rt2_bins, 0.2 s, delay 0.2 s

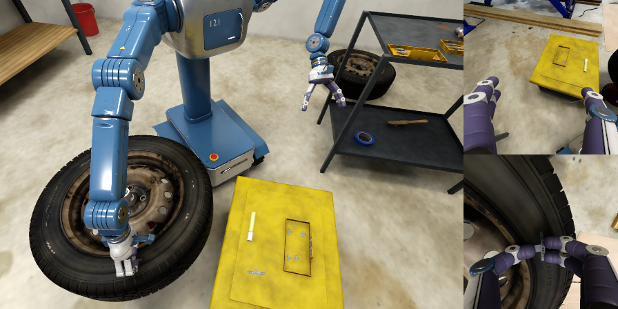R 598 -588 506, 13 -8 -99, 87 -47 15, 11, tips 0 -16 129, 12 12 131, -12 12 131. L 524 234 674, 69 -32 -65, -46 -89 -5, 126, tips 0 75 145, 12 -74 147, -12 -74 147. Camera 914 -479 1239, -52 38 -77, 56 83 3

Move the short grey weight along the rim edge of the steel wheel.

0 128 128 128 128 128 128 255 128 129 126 128 128 127 128 128 127 128 128 128 128 128 128 0 128 128 128 128 128 128 128 128 128
